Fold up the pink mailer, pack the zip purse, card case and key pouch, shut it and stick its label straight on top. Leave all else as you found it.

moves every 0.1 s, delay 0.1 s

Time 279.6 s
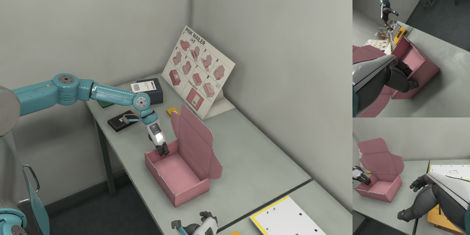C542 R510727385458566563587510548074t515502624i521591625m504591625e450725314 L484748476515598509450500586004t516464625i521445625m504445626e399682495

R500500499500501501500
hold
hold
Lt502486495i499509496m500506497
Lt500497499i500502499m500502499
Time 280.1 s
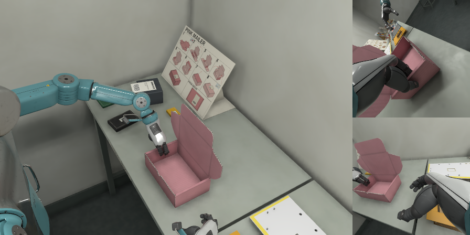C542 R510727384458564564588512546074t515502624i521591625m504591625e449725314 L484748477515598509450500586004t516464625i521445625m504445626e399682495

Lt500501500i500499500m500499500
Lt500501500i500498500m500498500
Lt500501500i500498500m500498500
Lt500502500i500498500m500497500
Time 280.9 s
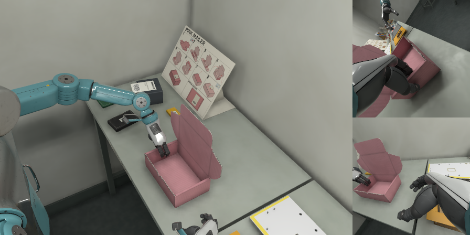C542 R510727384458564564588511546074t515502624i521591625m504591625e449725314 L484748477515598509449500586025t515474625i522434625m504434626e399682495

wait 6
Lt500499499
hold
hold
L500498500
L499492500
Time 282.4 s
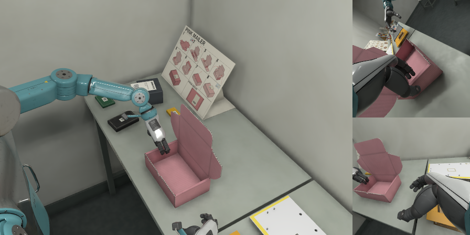C542 R510727384458564564588511546074t515502624i521591625m504591625e449725314 L484740476516598509449500586032t515476624i522430625m504429625e397677497

L470490519498498502500t500511500i500490500m500490500
L461499527498497503500t500515500i500485500m500485500
R500500500 L456504530498497503500t500518500i500483500m500483500
L456505531498498503500t500518500i500482500m500482500e461499518
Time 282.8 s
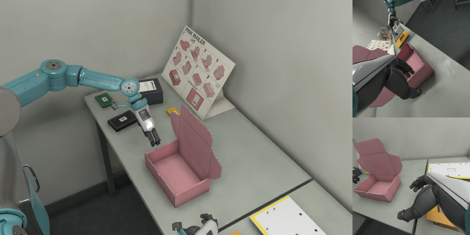C542 R510727384458564564588511546074t515502624i521591625m504591625e449725314 L472735484513599507447500585050t515485624i522421626m504420625e386674506

L456506532498498503500t500516500i499485500m500482500e462498514
L456506532497497503500t500512500e462499512
L455506531497497504500t500508500i500494500
L455506531498498504500i500496500
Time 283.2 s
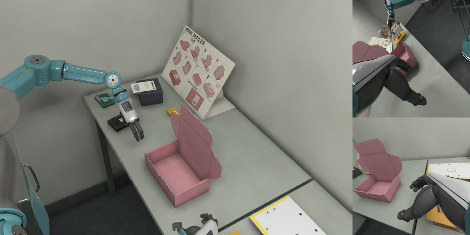C542 R510727384458564564588511546074t515502624i521591625m504591625e449725314 L453737498509599505444501583091t515506624i521400626m504399625e369673513

L456505532498497503500
L456505532498497503500i500499500
L456505531498497504500
L459505529498498503500e475497500
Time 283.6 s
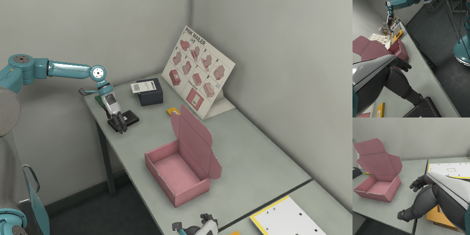C542 R510727384458564564588511546074t515502624i521591625m504591625e450725314 L434740512504600502440501580096t515509624i521397625m504397625e354674516

L468504523499498502500
L479503515499499502500
L490502507
hold
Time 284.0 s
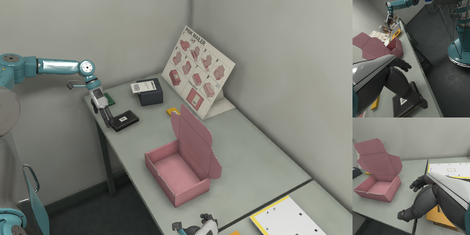C542 R510727384458564564588511546074t515502624i521591625m504591625e449725314 L420741522501600500438501579096t515510624i521397625m504397625e345674516

hold
hold
B506500500
B520500500
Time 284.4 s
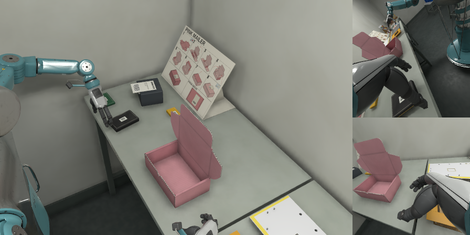C542 R510727384458564564588511546074t515502624i521591625m504591625e449725314 L419741522500600500438501579096t515510624i521397625m504397625e345674516

B535500499
B545500499
B547500499
B540501500
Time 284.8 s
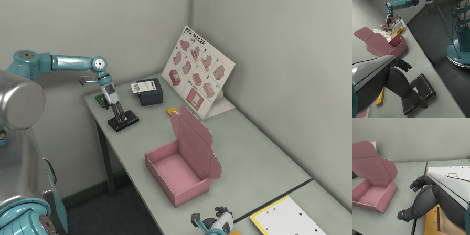C542 R522727390458564564588511546074t515502624i521591625m504591625e461725320 L431741529500600500438500579096t515510624i521397625m504397625e357674522

B526501500
hold
hold
hold
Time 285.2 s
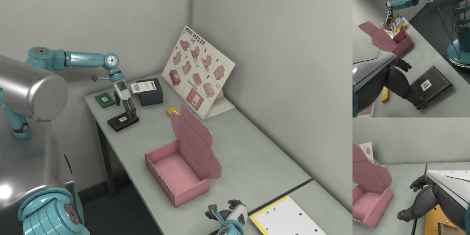C542 R533728396458564564588512546074t515502624i521591625m504591625e472725326 L443742535500600499439500579096t515510624i521397625m504397625e369674528

hold
hold
hold
hold
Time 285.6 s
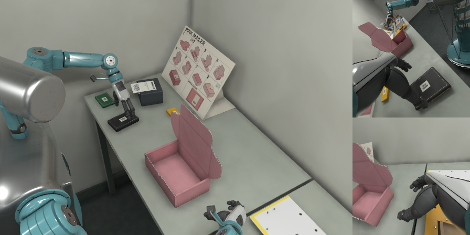C542 R532727395458564564588512546074t515502624i521591625m504591625e471725325 L442741534500600500439500579096t515510624i521397625m504397625e368674528

hold
L500501500
L498505500
L496510500500501500500
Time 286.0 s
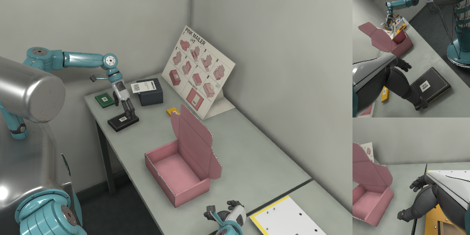C542 R532727395458564564588512546074t515502624i521591625m504591625e472725326 L442741534500600500438500579096t515510624i521397625m504397625e368674528

L495511501
L496510500
L497506500
hold
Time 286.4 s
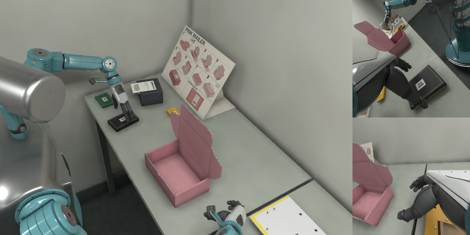C542 R532727396458564564588511546074t515502624i521591625m504591625e472725326 L440746534500600500439501579096t515510624i521397625m504397625e367675528

hold
hold
L500508501
L500516502
L500521502
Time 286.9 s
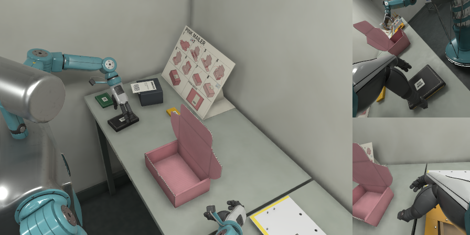C542 R532727395458564564588511546074t515502624i521591625m504591625e472725326 L439747535500600500439500579096t515510624i521397625m504397625e368676528

L500522501
L500517500
L500509500
L500503500
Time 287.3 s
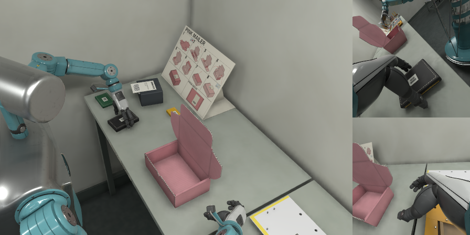C542 R532727396458564564588512546074t515502624i521591625m504591625e472725326 L439756535500600499439501579096t515510624i521397625m504397625e370679527

hold
hold
Lt500492500i500506500m500506500
Lt500487500i500512500m500511500
Lt500487500i500512500m500512500
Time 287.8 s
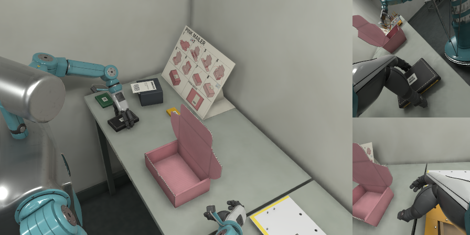C542 R532727395458564564588511546074t515502624i521591625m504591625e472725326 L439757535500600500439500579090t515505624i521401626m504400625e370680527

Lt500496500m500507500
Lt500493501i500503501m500501500
Lt501482501i500508501m500503500
Lt501473500i500514501m500506500
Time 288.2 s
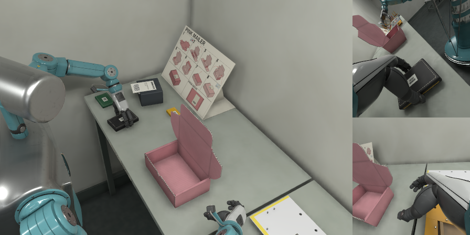C542 R532727395458564564588511546074t515502624i521591625m504591625e472725326 L439757535500600500439500579077t515500624i521408625m504407625e370680527

Lt501475499m500507500
Lt501475498i499517500m500509499
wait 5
L500498500
L500493500
L500484500
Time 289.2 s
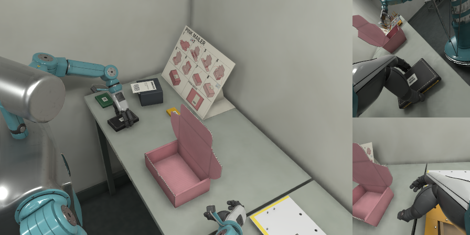C542 R532727395458564564588511546074t515502624i521591625m504591625e472725326 L439757535500600500439500579074t515497624i521408626m504407625e370680527

L500475500
L500465500
L500456500e490482501
L500458500
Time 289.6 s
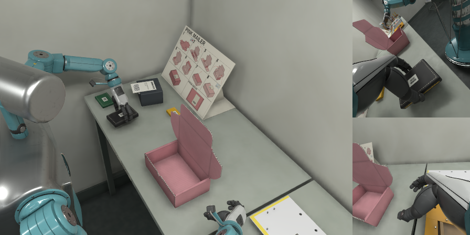C542 R532727396458564564588511546074t515502624i521591625m504591625e472725326 L439749535500600500439500579074t515497624i521408626m504407625e367676528

L500467500
L500480500
hold
L500498500
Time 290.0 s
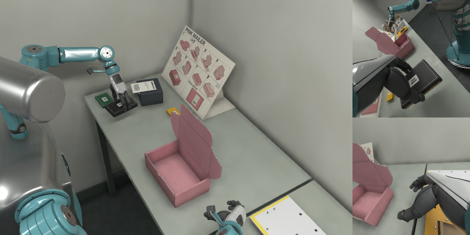C542 R532727395458564564588511546074t515502624i521591625m504591625e472725326 L439732535500600500439500579074t515497624i521408626m504407625e364671528

hold
L500500500
L503500495500498500500
L509501488500494500500
L516501479500490500500
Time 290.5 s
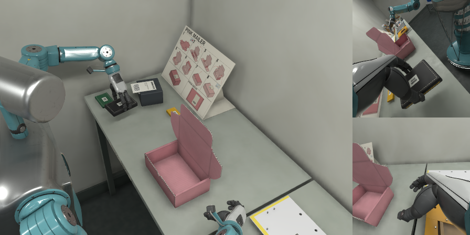C542 R532727396458564564588512546074t515502624i521591625m504591625e472725326 L440732534500600500438500579074t515497624i521408626m504407625e364671528

L523501470500485500500
L526501465500483500500
L527500464500482500500
L527500464500482500500e509495501
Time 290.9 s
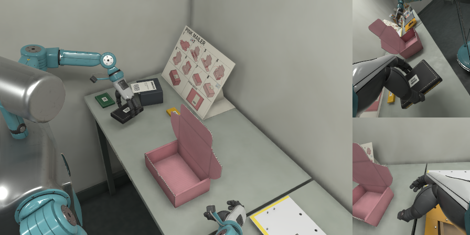C542 R532727396458564564588512546074t515502624i521591625m504591625e472725326 L447732525500600500426500567074t515497624i521408626m504407625e364671528

L527501464500482499500t500475499i500516500m500508500e514495501
L527501464500482499500e519496501
L527501464499482499500e523497501
L527500464499481500500
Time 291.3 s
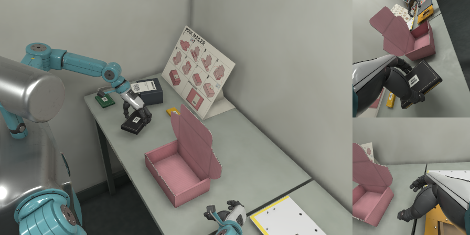C542 R532727395458564564588511546074t515502624i521591625m504591625e471725326 L460733507500600501410499543074t515497624i521408625m504407625e370669528

L527500464500481500500
L527500464500482499500
L527501464500482499500
L527502464500481500500
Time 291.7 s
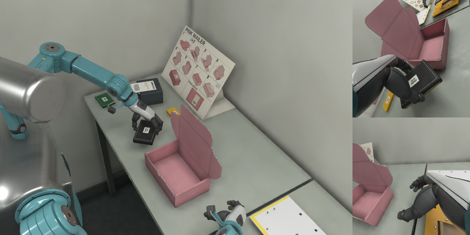C542 R532727395458564564588511546074t515502624i521591625m504591625e472725326 L471733491500600500401500517074t514497625i521408625m504407625e384669527

L527501464500481500500
L527501464500482499500e547506482
L527501465500482499500e548505477
L527501465500482500500e548506472
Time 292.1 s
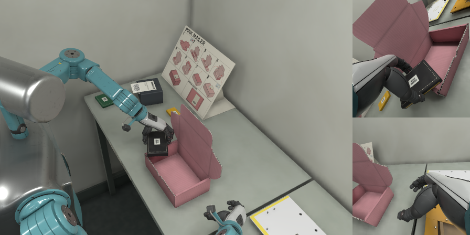C542 R532727396458564564588512546074t515502624i521591625m504591625e472725326 L481734477499600500400499493074t514497625i521408625m504407625e404672521

L527501464500482500500e547508467
L527501464500482499500e544507464
L526502465500483499500e540505462
L521510472500486500500
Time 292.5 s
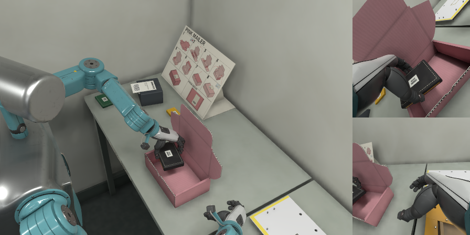C542 R532727396458564564588512546074t515502624i521591625m504591625e472725326 L492734462499600500406499467074t514497625i521408625m504407625e423675507

L513522483500491500500
L505532492500496499500
L501536498500499499500
L500533499
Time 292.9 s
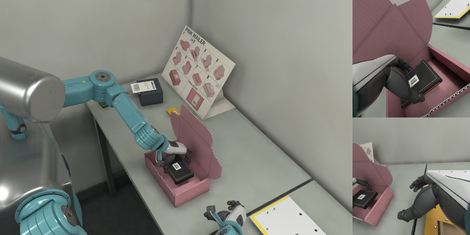C542 R532727395458564564588512546074t515502624i521591625m504591625e472725326 L500743451500600500413500450074t514497625i521408625m504407625e432681495

L500527500e499512496
L500518500t502475498
L500510500
L499507500t501487500i500508500m500504500
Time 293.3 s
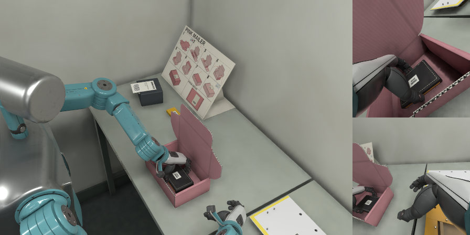C542 R532727395458564564588511546074t515502624i521591625m504591625e472725326 L500754451500600500413500450074t514497624i521408625m504407625e432687493

Lt500500501i500499500m500500501
Lt500501500m500499500
Lt500501500i500498500m500498500
L500501500t500501500i500498500m500498500
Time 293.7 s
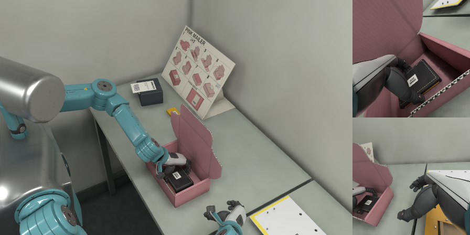C542 R532727395458564564588511546074t515502624i521591625m504591625e472725326 L500755451500600500413500450077t514499624i521407625m504406625e432688493

Lt500502500i500497500m500497500
L500500500t501507500i500495501m500494500
Li500495500m500495500
hold
